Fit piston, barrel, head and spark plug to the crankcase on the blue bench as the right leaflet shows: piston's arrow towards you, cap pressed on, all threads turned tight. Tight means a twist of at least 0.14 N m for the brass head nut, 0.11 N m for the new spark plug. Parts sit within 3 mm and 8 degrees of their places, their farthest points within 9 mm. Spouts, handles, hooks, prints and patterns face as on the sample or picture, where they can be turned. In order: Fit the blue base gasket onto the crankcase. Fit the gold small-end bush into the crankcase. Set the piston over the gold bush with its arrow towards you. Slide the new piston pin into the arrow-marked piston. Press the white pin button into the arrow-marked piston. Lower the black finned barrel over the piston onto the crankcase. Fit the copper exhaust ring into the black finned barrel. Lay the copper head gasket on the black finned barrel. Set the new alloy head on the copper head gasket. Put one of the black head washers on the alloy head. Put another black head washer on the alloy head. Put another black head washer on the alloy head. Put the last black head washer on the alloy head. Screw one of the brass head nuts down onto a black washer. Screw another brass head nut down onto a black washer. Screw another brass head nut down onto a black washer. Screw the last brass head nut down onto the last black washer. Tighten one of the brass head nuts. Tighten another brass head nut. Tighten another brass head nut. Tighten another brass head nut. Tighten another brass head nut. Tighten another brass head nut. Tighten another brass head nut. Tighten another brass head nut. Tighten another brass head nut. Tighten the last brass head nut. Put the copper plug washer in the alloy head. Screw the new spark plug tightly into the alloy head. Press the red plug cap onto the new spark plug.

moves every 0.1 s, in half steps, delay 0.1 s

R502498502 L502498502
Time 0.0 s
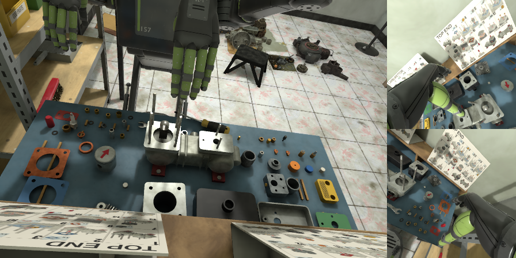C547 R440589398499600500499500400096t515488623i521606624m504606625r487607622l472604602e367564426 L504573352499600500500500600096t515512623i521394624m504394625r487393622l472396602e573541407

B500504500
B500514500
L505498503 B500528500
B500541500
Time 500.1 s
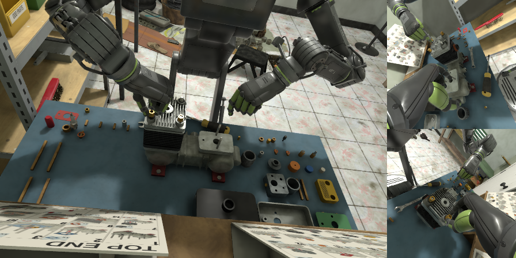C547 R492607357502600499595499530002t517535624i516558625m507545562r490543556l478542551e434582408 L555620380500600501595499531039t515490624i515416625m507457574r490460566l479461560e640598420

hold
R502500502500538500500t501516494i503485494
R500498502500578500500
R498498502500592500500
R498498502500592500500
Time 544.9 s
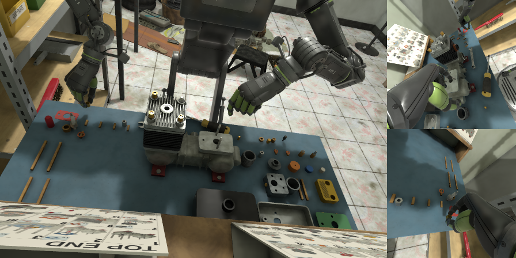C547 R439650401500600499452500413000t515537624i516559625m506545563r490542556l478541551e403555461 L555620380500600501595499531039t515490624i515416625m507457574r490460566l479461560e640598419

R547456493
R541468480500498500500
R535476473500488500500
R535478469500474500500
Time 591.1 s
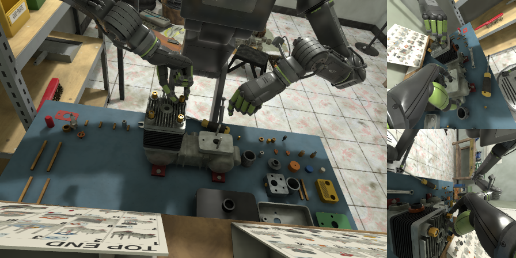C547 R508609376541577452576501565007t514531623i515562625m507544566r490542559l478541553e413565426 L555620380500600501595499531039t515490624i515416625m507457574r490460566l479461560e640598419

R502496500500440498500l500500501
R502496502500472500500t500499501m499500502r500500502l501499502
Rt501499501m499500504r500499503l501499503
Ri500501500m499500505r500499504
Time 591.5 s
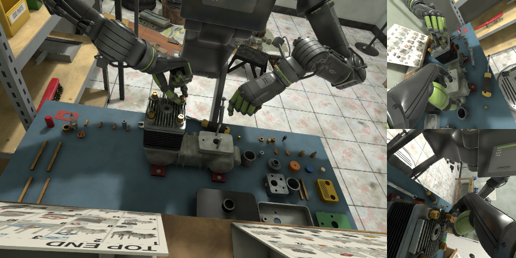C547 R509608376559576473543499590008t514530623i515563625m507543568r490541561l479540555e420568417 L555620380500600501595499531039t515490624i515416625m507457574r490460566l479461560e640598419

Rm500500505r500499504l500500504
Rt500504501i500497501r500500503
hold
Rt500504500i500495500
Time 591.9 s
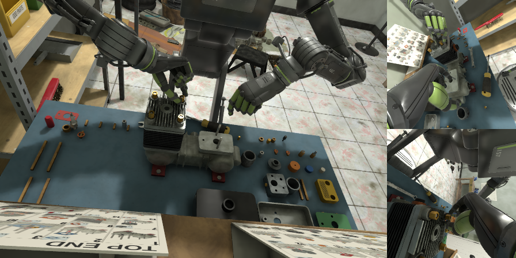C547 R509608376558576473543500590006t515532624i515563626m506543574r490540566l479539560e420568417 L555620380500600501595499531039t515490624i515416625m507457574r490460566l479461560e640598419

Rt500506500i501493500
Ri501494500
Rt501513496i502486495r500500499l500500499
Rt505536481i507465479m500500497r500500497l500500498
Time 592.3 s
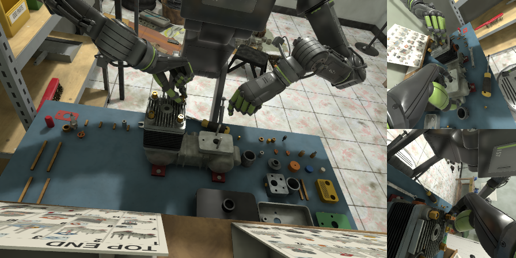C547 R509608376558576473543500590002t515535625i516559627m506543574r490540566l479539560e420568417 L555620380500600501595499531039t515490624i515416625m507457574r490460566l479461560e640598419

Rt509552462i512452459l501500497
Rt510554456i514450454m500500497r500500497
Rt510554457i514449454m500500497r500500497l501501498
R502496510500510500500t510550460i515446454m500500497r500500497l501500498
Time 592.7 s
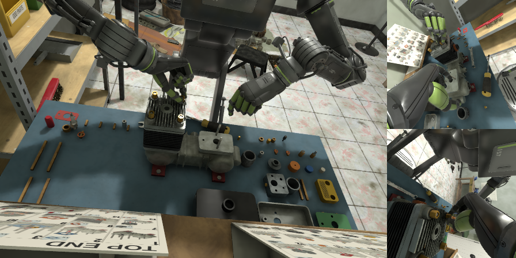C547 R509609375558576472543500590000t515541623i516561625m506543571r490540563l479539557e420568417 L555620380500600501595499531039t515490624i515416625m507457574r490460566l479461560e640598419

R505494513500526500500t510547463i515443453m500500497r500500497l500500498
R507494515500536500500
R507494515500540500500m500500497r500501497l500500498
R507494513500540500500
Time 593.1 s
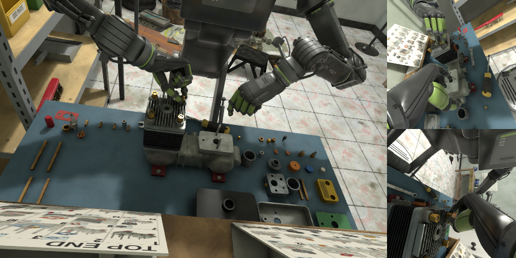C547 R508609375551577461561500579000t514541622i516562624m507544567r490540559l479540554e415567423 L555620380500600501595499531039t515490624i515416625m507457574r490460566l479461560e640598419

R507494513500540500500t512548462m500500497r500501498l500501498
R508494511498530500500
hold
Ri514444455m500501498r499501499l500501499
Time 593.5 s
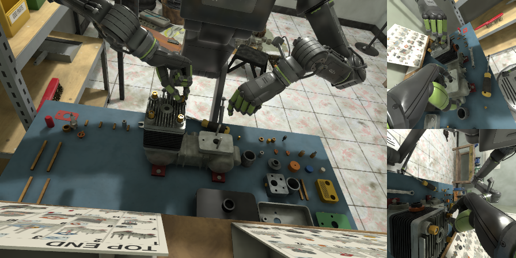C547 R508609376540577450578500563000t512540622i516561624m507544564r490541557l478541552e413566427 L555620380500600501595499531039t515490624i515416625m507457574r490460566l479461560e640598419

hold
hold
R506494509500510500500
R508494509500522500500e492486510
